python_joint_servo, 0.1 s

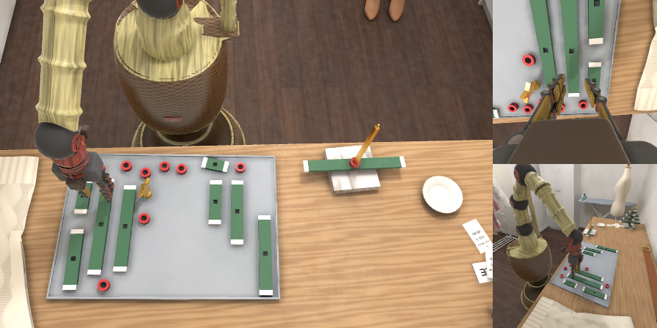R joints 16 11 24 98 0 46 -14, 549 -149 75, 0 -1 -100, -3 -100 1, 43. Torso joints 147. Base. Camera 954 174 1080, -43 5 -90, 3 100 4
arm.servo_j([0.278, 0.192, 0.416, 1.716, -0.008, 0.810, -0.243])
arm.gripper.move(0.043)
torso.move(0.147)
base.move(0.000, 0.000, 0.000)

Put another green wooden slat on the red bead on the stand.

arm.servo_j([0.275, 0.199, 0.420, 1.713, -0.008, 0.802, -0.239])
